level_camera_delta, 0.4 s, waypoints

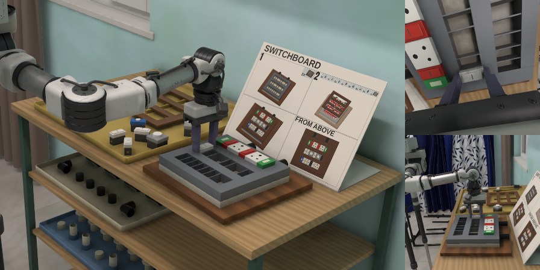R 38 742 1583, 0 100 0, -77 0 -64, 43. Base. Camera 818, 2 41 91, 100 -5 0

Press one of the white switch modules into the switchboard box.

R500500500500500500514 B500500500
